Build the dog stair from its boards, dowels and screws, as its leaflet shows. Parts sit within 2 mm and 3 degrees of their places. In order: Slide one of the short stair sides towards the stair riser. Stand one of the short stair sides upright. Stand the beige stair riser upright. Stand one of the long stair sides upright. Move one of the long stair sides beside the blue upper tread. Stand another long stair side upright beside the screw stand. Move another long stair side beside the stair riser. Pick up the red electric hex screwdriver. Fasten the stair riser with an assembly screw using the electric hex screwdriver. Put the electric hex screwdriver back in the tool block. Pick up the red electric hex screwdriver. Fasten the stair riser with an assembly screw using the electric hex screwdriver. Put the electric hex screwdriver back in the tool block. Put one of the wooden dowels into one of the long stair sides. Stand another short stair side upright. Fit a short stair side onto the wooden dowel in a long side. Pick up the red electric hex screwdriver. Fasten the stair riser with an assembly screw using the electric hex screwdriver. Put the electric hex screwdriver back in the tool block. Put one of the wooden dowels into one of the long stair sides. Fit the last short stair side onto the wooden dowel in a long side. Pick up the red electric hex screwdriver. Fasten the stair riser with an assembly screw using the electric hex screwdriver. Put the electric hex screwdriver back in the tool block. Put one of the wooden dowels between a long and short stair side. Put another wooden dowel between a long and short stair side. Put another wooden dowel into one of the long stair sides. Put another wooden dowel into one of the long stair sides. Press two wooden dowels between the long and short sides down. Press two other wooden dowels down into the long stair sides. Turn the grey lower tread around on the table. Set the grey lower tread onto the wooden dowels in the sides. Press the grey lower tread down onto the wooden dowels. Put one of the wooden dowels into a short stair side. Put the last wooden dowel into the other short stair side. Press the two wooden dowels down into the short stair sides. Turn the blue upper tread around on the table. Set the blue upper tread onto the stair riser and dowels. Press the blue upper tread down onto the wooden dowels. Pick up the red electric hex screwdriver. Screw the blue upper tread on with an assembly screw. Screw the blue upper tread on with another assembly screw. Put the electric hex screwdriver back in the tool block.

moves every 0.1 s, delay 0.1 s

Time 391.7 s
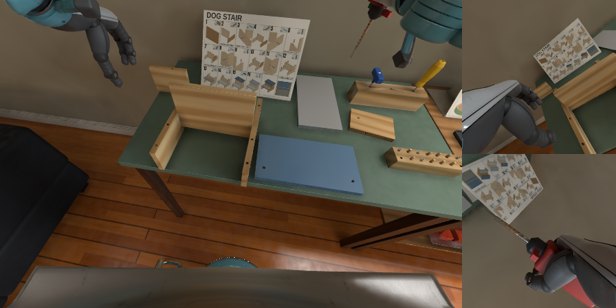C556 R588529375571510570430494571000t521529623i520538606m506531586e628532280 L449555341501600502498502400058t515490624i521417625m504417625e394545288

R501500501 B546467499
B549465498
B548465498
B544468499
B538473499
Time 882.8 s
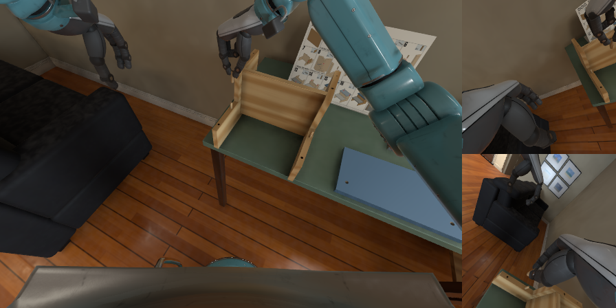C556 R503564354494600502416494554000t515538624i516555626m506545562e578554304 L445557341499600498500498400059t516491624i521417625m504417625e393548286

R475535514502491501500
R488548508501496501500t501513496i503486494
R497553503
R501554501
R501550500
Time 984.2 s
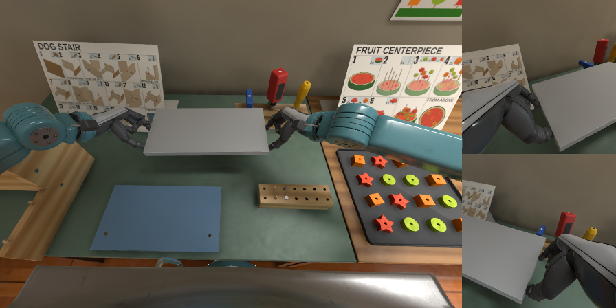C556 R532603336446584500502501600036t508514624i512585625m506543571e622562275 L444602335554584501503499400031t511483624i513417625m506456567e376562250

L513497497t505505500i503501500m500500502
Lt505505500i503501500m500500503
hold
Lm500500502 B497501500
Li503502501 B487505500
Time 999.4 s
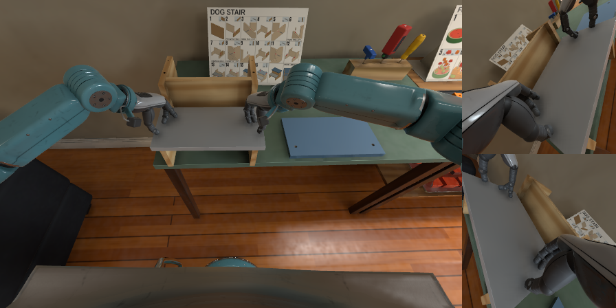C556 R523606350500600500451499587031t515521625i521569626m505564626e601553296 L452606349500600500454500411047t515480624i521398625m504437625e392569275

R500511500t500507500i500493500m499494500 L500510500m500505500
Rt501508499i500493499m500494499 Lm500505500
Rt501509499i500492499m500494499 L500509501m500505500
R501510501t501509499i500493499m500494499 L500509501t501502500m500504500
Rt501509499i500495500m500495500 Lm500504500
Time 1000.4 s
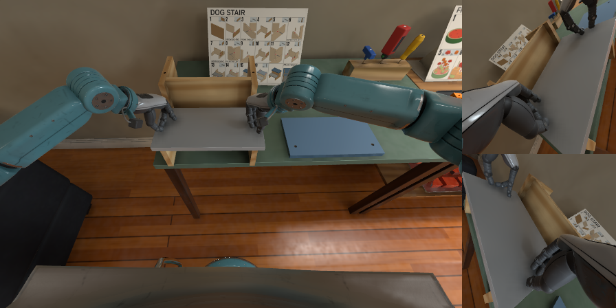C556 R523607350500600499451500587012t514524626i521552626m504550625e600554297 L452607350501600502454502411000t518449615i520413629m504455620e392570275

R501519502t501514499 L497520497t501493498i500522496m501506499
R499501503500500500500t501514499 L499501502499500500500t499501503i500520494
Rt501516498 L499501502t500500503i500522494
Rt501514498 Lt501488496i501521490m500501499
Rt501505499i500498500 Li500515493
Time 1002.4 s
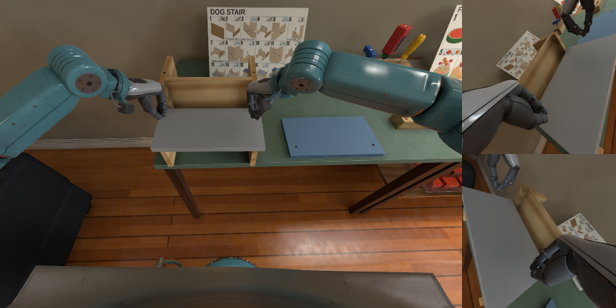C556 R523597350500600499451500587000t514541623i522551625m504550625e601549297 L452597350501600502454503411000t515457624i521447626m504450625e392566276

R500519501i500498499 L499519499499500501500t500499499i500501499
R500515501 L499516500i500502499
R500511500 L500511500i500502499
R500506500t501502500
hold
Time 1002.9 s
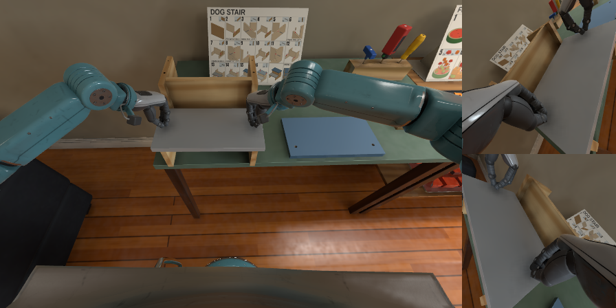C556 R523606351500600499451500587000t514541623i522550625m504549625e600553296 L452606350500600500454500411000t515457623i521446625m504451625e392569275

L500500500
Rt501502499
hold
R500502500 L500502500
R500504500 L500504500
R500506500 L500506500
R500506500 L500506500
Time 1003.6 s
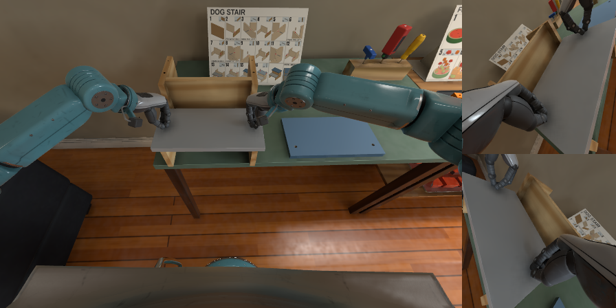C556 R523607351500600499451500587000t514541623i522551625m504549625e600553296 L452607350500600500454500411000t515457623i521446625m504451625e392570275

R500507500 L500508500i500502500
R500510500t501506498i499495499m500499499 L500510500499500500500
R501510499499500499500t503524490i498484493m501494496 L499511499t501484494i499510496m501504498
Rt507539477i496474485m501488492 Lt505468483i498520489m501510494
R502510500t509542472i497471481m501486491 Lt507457472i497528482m501514491
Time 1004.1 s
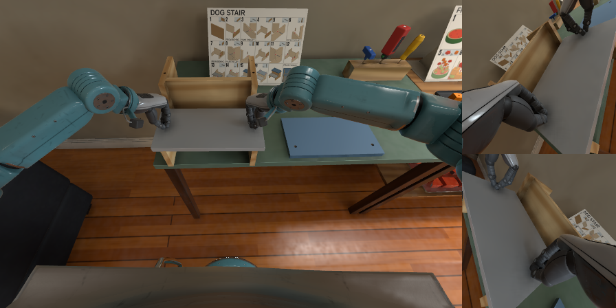C556 R523608352499600500450499587000t513542623i521549625m504548624e600554297 L452608351501600502454502411000t515457623i521448625m504451625e393570275

hold
Rt509538474 Li497527483
R502510498i497474483 L499511497t508463474
R502513498 L499514497
R502516498 L499517497
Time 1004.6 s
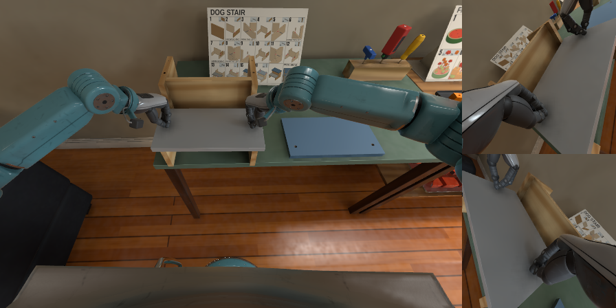C556 R522608352499600501450499587000t513547621i521546623m505548624e600554297 L452608351501600502454503411000t514451622i522450624m504452624e393570275

R502518498 L499519497
R502520498t508535476i497476485m500487493 L499521497t508464475i497525484
R503522498t509537475i497475484m501486492 L499522497t506470480i498520488m500510494
R503523498 L499522497t506472482i498519490m501509495
L498523496t508463473i498525484m500513492
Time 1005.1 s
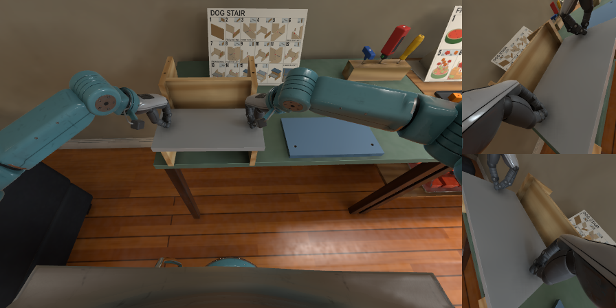C556 R522609353499600502450498587000t513547621i521545623m504548623e600555297 L452609352501600503454504411000t514452622i521450624m507452624e393571276

R503523498 L499523497
R503524498 L498524497t509463474i497526484m501514492
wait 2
L498524496t509464475i497524485m502513493
hold
L497524496
hold
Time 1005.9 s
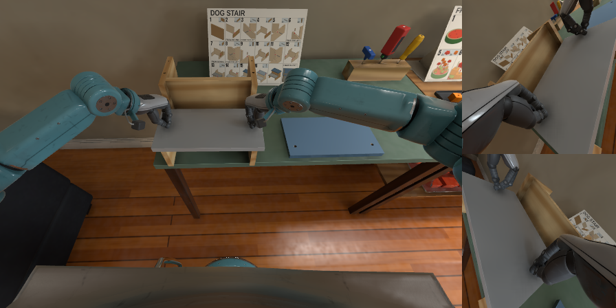C556 R522609353499600502450498587000t513547621i521544623m504548623e599555297 L452609352501600504454504411000t513450621i521452623m504452623e393571276

hold
R503524498 L497525496
R503525498 L497526496
R503526498 L497527496
R503527498 L497528496
R503528498 L497529496
R503529498 L497530496
R503530498
Ri497476484 L497530496
R499503505499500500500 L499503505499500500500
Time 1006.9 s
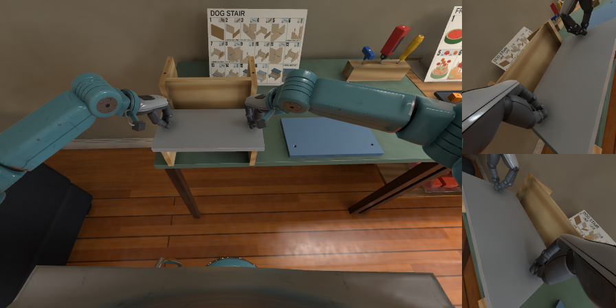C556 R522609353498600502450497587000t512547621i521544623m504547623e599556298 L452609352502600504454505411000t513450621i521453623m504452623e393572276

hold
hold
hold
Rm502487492
L500504500
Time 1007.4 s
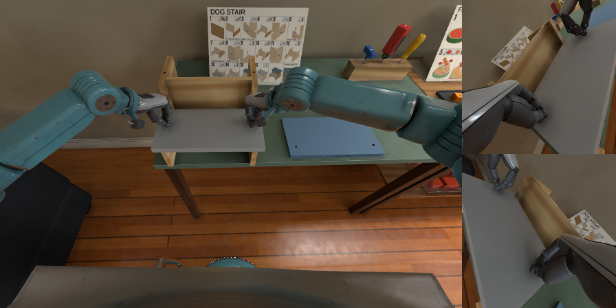C556 R522609353498600502450498587000t513548621i521545623m504548624e599555296 L452609352502600504454504411000t513450621i521452623m503452623e393571275

R501502500 L500503499
R501493499t508532480i498479487m501489494 L500493499t507469480i497521488m502511494
R501482500t506525485i499484491m501491496 L500482500t505476485i499516492m501509496
R500473500t504519489i500488494m500494497 L500473501t504482489i498512494m501506497
R500473500t503511493i501493497m499496498 L500473500t503492495i501506498m501503499
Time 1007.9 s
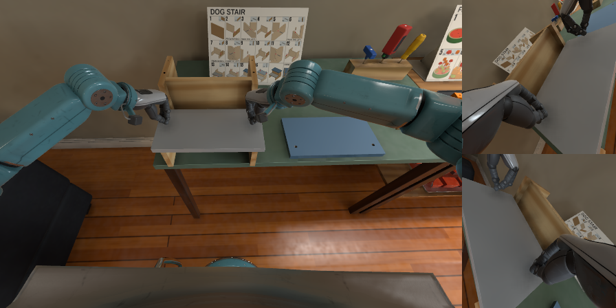C556 R522604352498600502450498587000t512548621i520546624m502549625e600554296 L452604352502600504454504411000t512450621i520451624m502452624e393570275

R500482500t503504497i504498500m501499500 L500482500t502496497i503503500m501501500
Rt502496500i505503502m501501501 Lt500504500i501497502m501498502
Rt500494501i501505502m500502501 Lt499505501i500496502
hold
Lt499504500m499498501
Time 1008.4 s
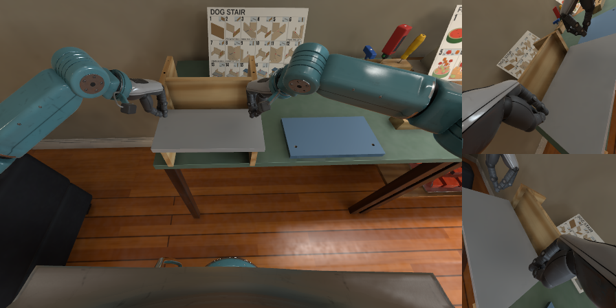C556 R522597352498600502450498587000t512544621i524549625m502551626e600550297 L452598352502600504454504411000t514453621i524447627m503452625e392567277

Rt500504498i499497499m500498499 Li500501500
Rt503522490i497484493m501492496
Rt506536479i496475485m502486492
R499502500t507535478i499474484m503487492 Lt499495499i499504498m501502499
Rt508528483i503481489m502488493 Lt502478490i497515492m501508496
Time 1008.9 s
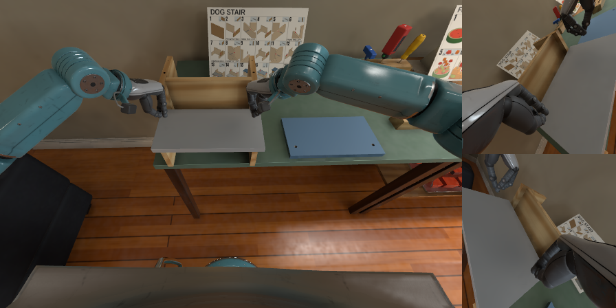C556 R522598352498600502450498587000t510547619i518544623m506552626e600550297 L452598352502600504454504411000t513456621i524448626m502450626e393567277

R500501500t506519489i503489495m496489494 L499501500t504470484i497520488m502511494
Rt504511493i503496498m496491495 Lt502479489i496512492m501508495
Rt504504497i505500501m498494497 L500501500t500496498i499499500m501503498
R501503496t504497500i505506502m501497499 L500503495t501505503i503496502m501500500
R502508486500500499500t502492502i502510504m502499500 L500508485499500501500t500512506i505492503m501499500
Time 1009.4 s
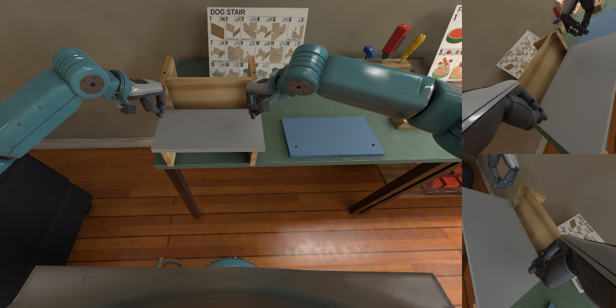C556 R522598352498600502450498587000t511548618i523542623m501553627e600550297 L452598352502600504454504411000t512442615i520457621m502452624e392567277

R502512477499500499500m501499500e509503494 L499513476498500501500t499515507i503491502m501498501
R502515474499500499500t501495502m501499500 L499515473498500501500t498515507
R502516479499500499500 L499516478498500501500t497515506
R502517489t503514496i499492497m501494497 L500517488i502493503
R501513497t505530485i497480490m502488493 L500514496t496515506
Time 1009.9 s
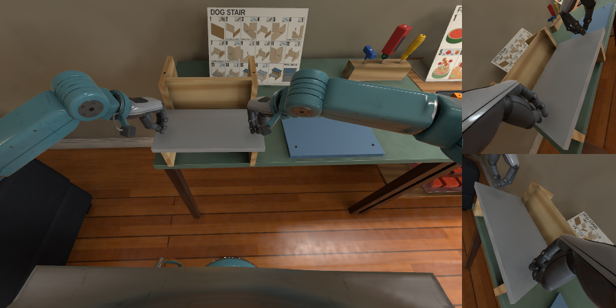C556 R523605342500600501450500587000t512541620i524549625m503552626e604553294 L452605341500600501454501411000t514443617i523453622m503451625e388568270

R500508500t507538476i495475484m502484490 L500508499t496515505i503494503
Rt506530481i498481488m501486491
Rt506523487i502487493m500487493 Lt495515505
Rt504515491i502495498m499489494 Li502496502
R500500500t504508495i504500501m500491496
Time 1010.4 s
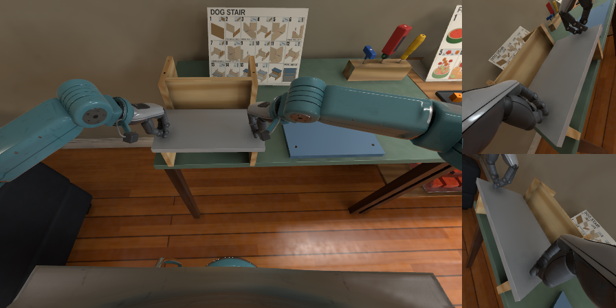C556 R523608342500600500450500587000t509550618i519539621m500554627e604555294 L452608340500600501454501411000t514445617i525449624m503452625e388570269

Rt503501499i506505502m503494497
Rt502494502i506509504m503497499
R500499500t500493502i503509503 L500499500
Rt500494502
Li500499500
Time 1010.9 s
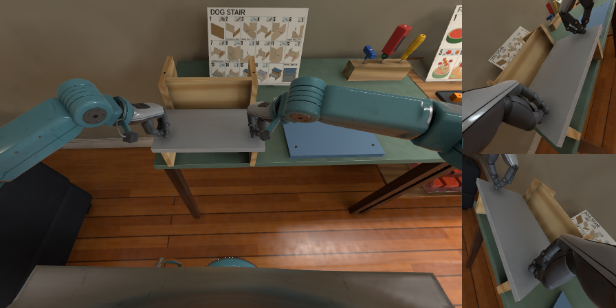C556 R523607342500600500450500587000t511545619i524547625m503552626e604555294 L452607340500600501454501411000t514447618i526447625m503453624e388570269

Ri501503501
Rt500498501
Lm499497502
R500502500i500502501m500498499 L500503500
R500505500t500505498i499498499m501496498 L500505500i499500500
R500507500t502522490i497486494m501490495 L500506500
R500506500t503530483i496480489m501488492 L500506500t495510503
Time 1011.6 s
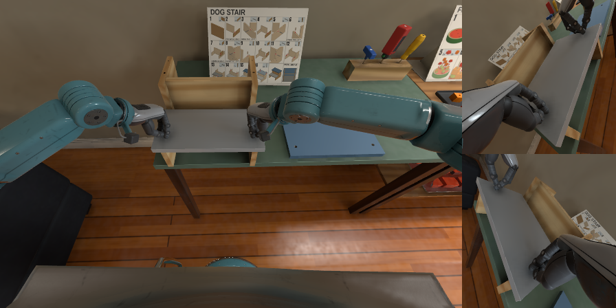C556 R523608342500600500450500587000t511544620i523547625m504551626e604555294 L452609340500600501454501411000t514449618i526447625m503453625e388570269

R500507499t502522489i500485493m501491495 L500508500
R500510499t504513494i504493497m499493497 L499510500499500500500
Rt502505497i504500500m497496498
Rt502497500i503506502m499499500
Rt501494501i501509504m500500502
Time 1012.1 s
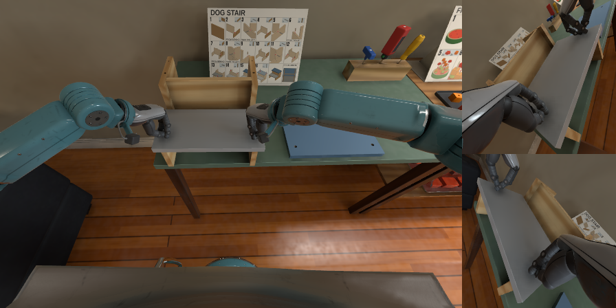C556 R523609342500600502450498587000t510546619i523541622m504551625e604556294 L452609341501600502453502412000t514450618i525448625m503454624e389570269

Rt501495501m500501502 Li500499500
hold
R503511500i500501500 L499511499
R503514499i499500500 L499514499
R503516499m499502502 L498517499
R503519499 L498519499
